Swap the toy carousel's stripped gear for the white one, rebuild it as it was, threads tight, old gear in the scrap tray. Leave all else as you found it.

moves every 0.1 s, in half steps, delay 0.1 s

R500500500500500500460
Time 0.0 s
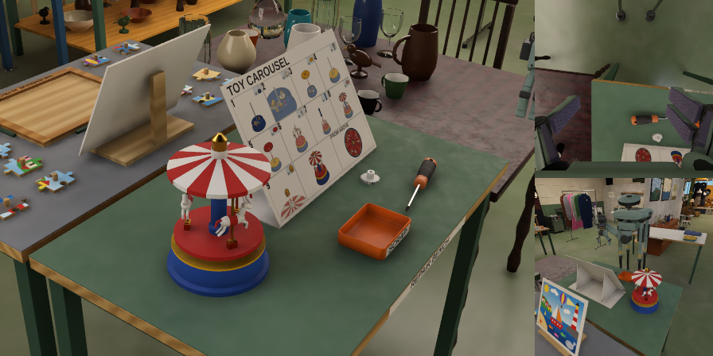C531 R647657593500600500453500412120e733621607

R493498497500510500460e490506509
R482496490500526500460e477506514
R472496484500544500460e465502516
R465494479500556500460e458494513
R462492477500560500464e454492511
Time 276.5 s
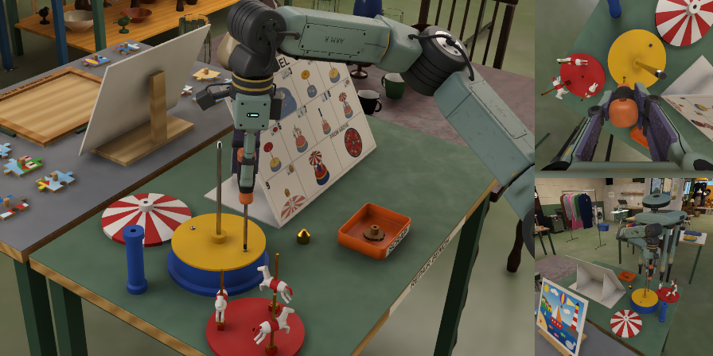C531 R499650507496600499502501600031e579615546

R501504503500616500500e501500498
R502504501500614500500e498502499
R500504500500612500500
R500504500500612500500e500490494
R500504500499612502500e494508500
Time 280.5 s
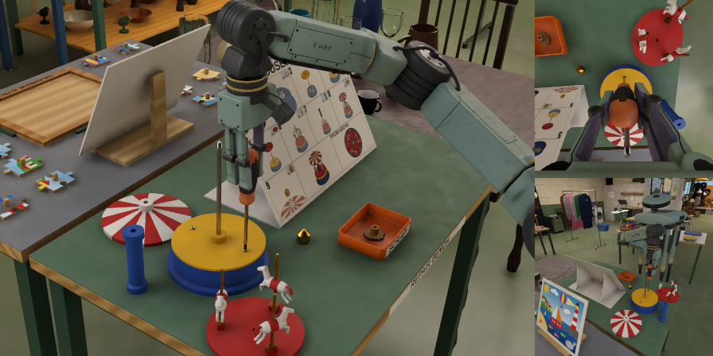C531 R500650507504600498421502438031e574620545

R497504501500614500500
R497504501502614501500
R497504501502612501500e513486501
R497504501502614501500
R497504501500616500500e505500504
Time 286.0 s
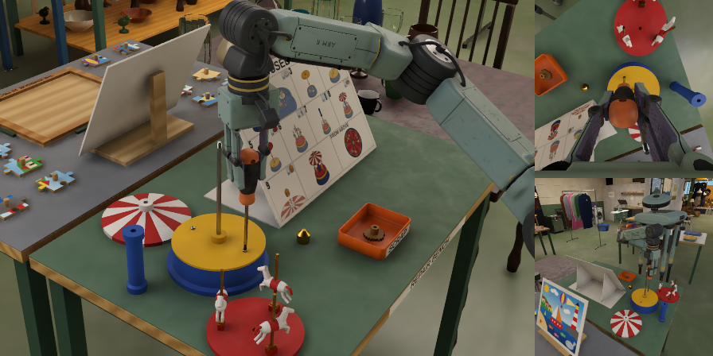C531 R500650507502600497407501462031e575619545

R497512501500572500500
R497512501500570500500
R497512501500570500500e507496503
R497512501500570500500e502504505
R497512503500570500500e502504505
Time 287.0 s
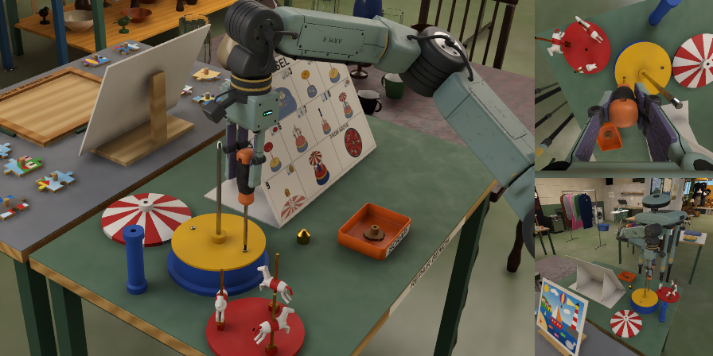C531 R499650507498600497439501579031e578615546

R498512504498570499500e502504505
R498512504498570499500e500506504
R499512502498572499500e498510506
R497512501500570500500e499502502
R499512502500572500500e499502502
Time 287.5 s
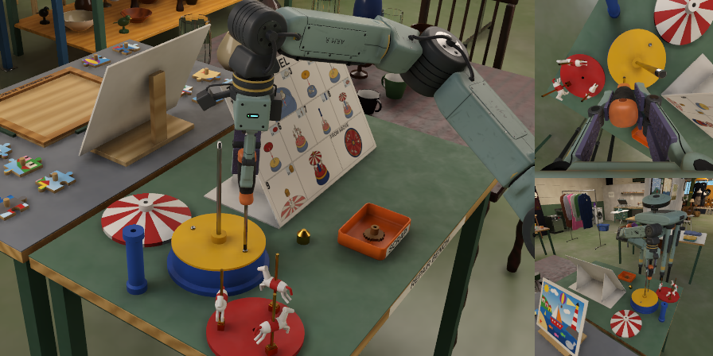C531 R499650507496600499500501600031e579616546

R499512502498570499500e496510505
R499512502498572499500e501504503
R499512502498570499500e503496499
R500512500500572500500e497508503
R500512500500572500500e497508503
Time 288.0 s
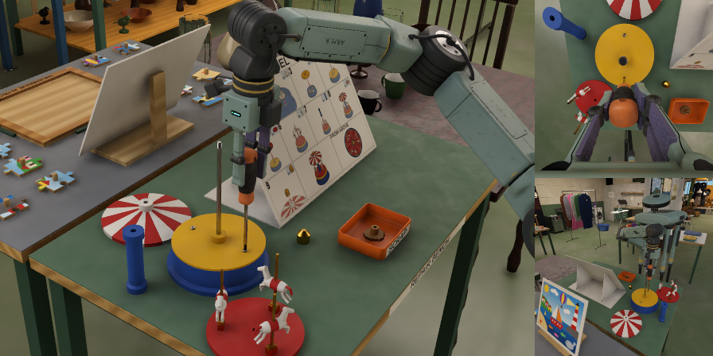C531 R499650508496600501561501580031e579615546

R499512502498572499500
R499512502497570501500e500500500
R498512499500554500500e494514504
R498512499500536500500e494514504
R497502501500498500500e502498501
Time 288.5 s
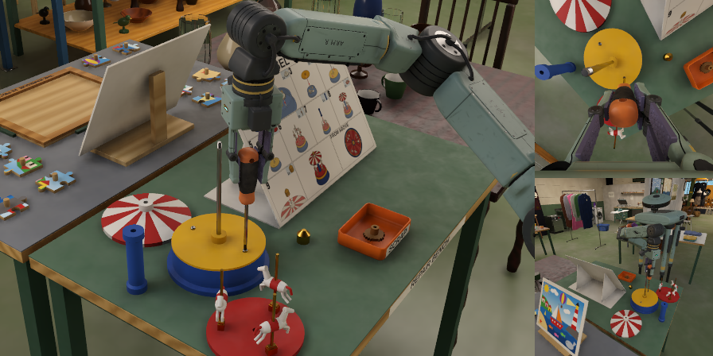C531 R499650508498600504595501531031e577616545

hold
hold
R500502500
hold
R500500500
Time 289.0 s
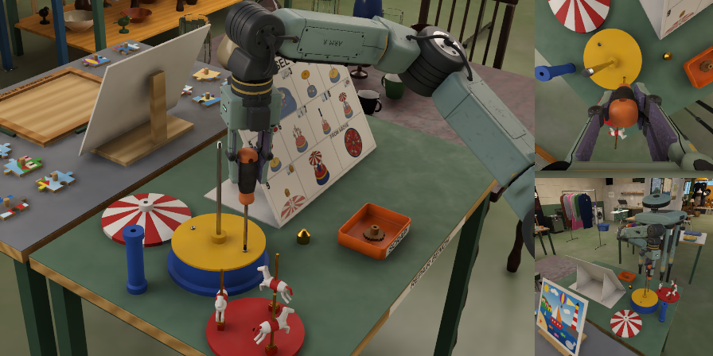C531 R499650508498600504594501534031e578615545

R500488500
R500474500
R507470505
R515478511
R534482527498504499500
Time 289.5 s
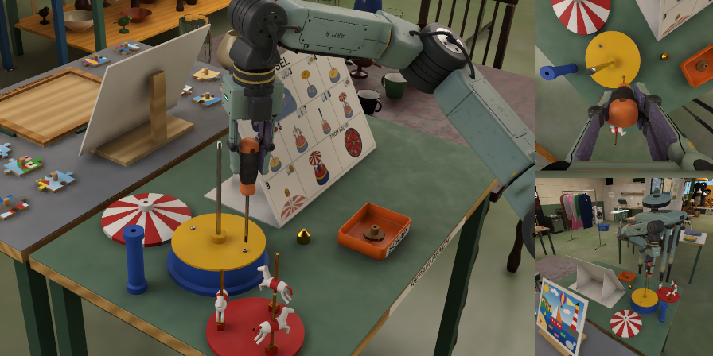C531 R500646509497600504594501534031e578613544

R556484543496506498500
R575484560494510498500
R586486569493512497500
R593488572493516497500
R593490572493520495500e592514543
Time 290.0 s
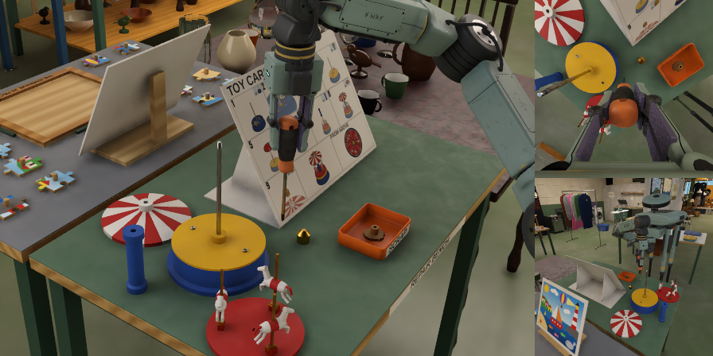C531 R519642523498600500597502526031e595612554

R592494571492522494500
R593500574491526496500
R593504572490528498500
R595508573490530498500
R594514570490532498500
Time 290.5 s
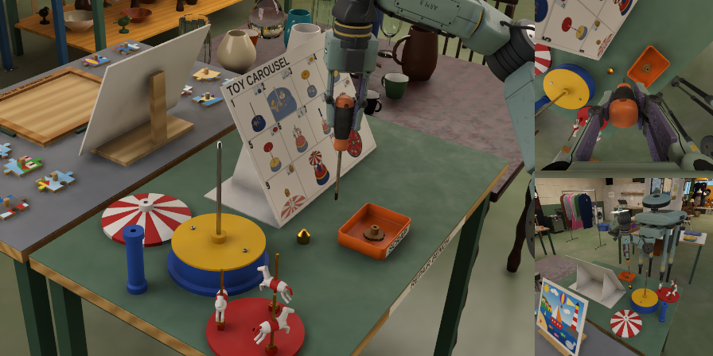C531 R544641543498600492600502502031e623616564

R592520569488534497500e601538508
R591528567487534499500e604540500
R594536566488536502500e616520482
R590542560488532502500e608520476
R587548556490528502500e599528472
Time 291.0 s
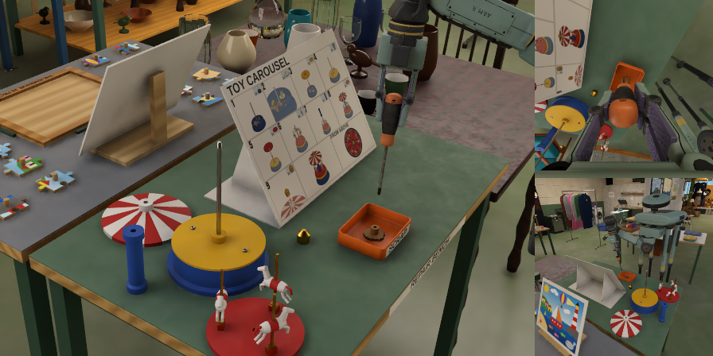C531 R570649561493598482595501470031e653625564

R575548549493520501500e583516468
R562544537493512501500e564516473
R544536525
R522528514498502499500
R507524503
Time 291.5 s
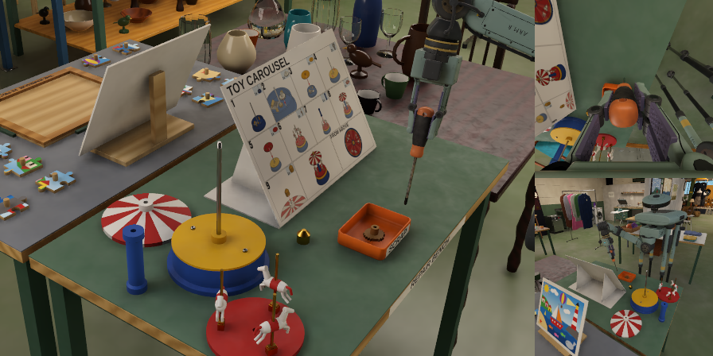C531 R587660571489597477590500457031e673631557

R502526501500500500500
R500522500
R500518500
R500510500
hold
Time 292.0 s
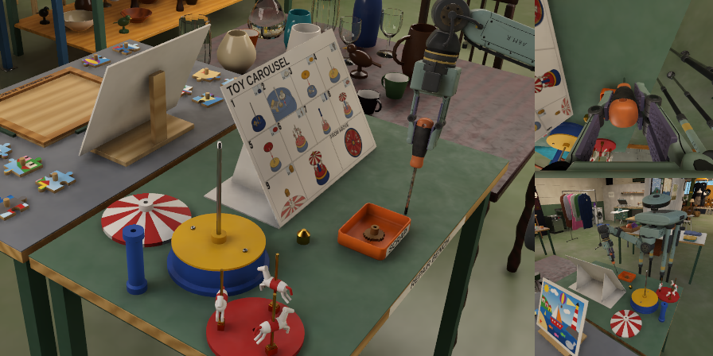C531 R587666572489597477590500457031e675634557

hold
R500500500
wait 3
R500500500500500500506
hold
R502502505
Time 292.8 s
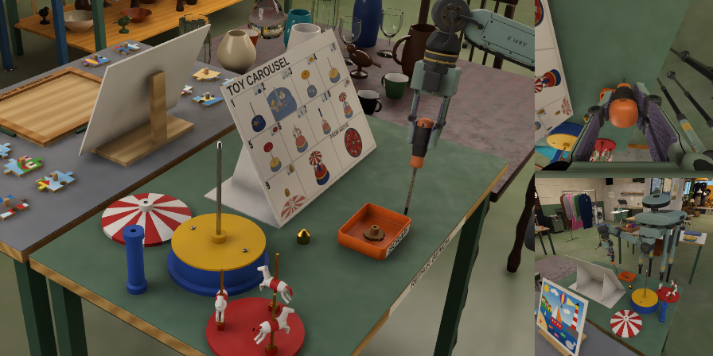C531 R587666572489597477590500457031e675634557

R509510521e505488493
R517518537e510480487
R519524543
R519526543
R518528540
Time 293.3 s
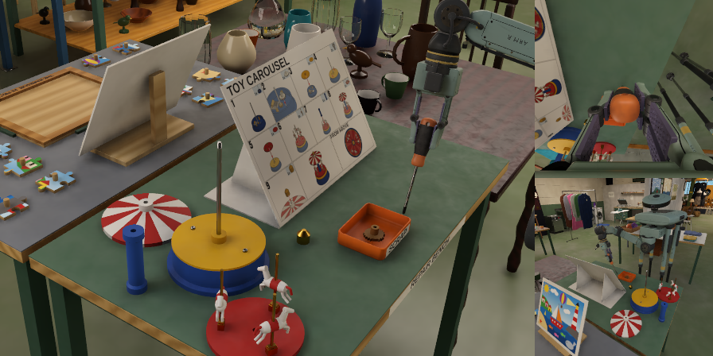C531 R590669578489596476590500457031e676633556

R519532536
R518536536
R516538533
R514538530
R513540527
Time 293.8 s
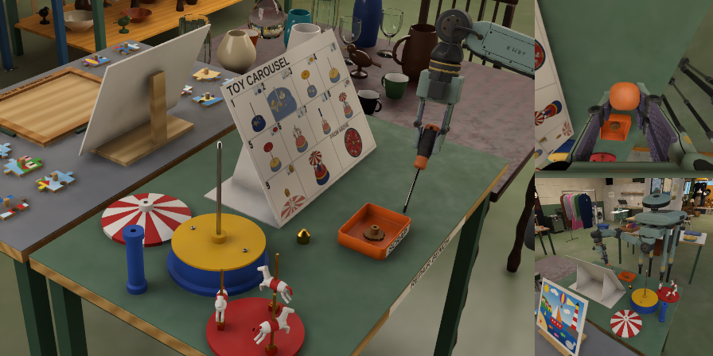C531 R595679588488596476590500457031e678638557

R511544524
R510548522
R509548519
R506548516
R506548511
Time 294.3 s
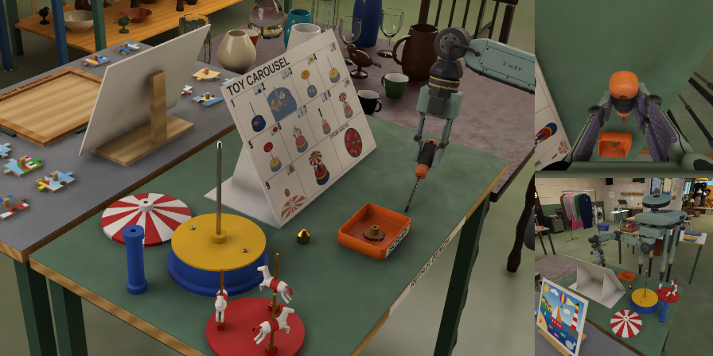C531 R598691595488596476590500457031e678645558

R503544508
R503528503
hold
R500500500
hold
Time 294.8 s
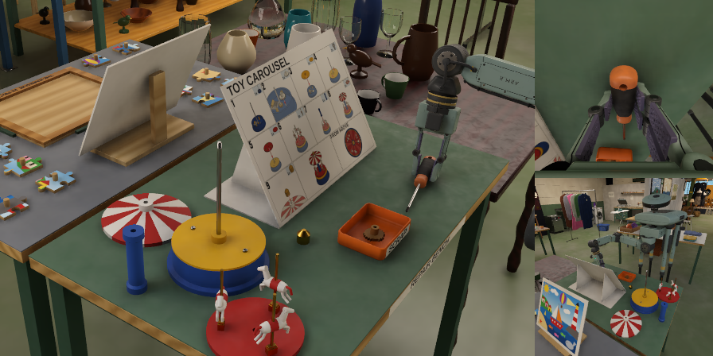C531 R599700597489596476590500457031e679649558

hold
R500500500500500500517
hold
hold
hold
hold
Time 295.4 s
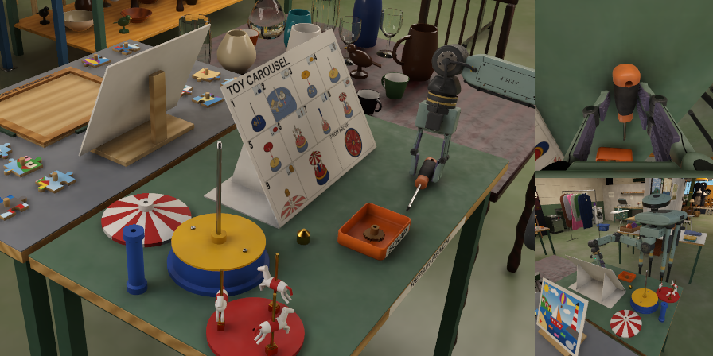C531 R599700597488596476590500457045e679649558

hold
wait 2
R502478505
R504456510500500500497
R502446510503500499500
R499444502503498499500
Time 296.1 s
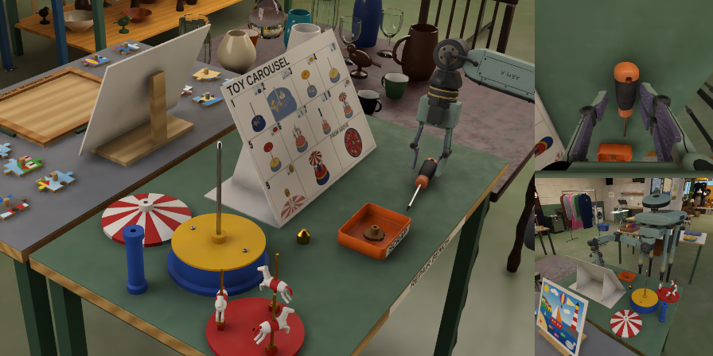C531 R599695598488597477590500457046e678647558

R484444482506494496500
R470448459511488494500
R455454431516482494500e488464497
R448462413518480493500
R443472402520478493500
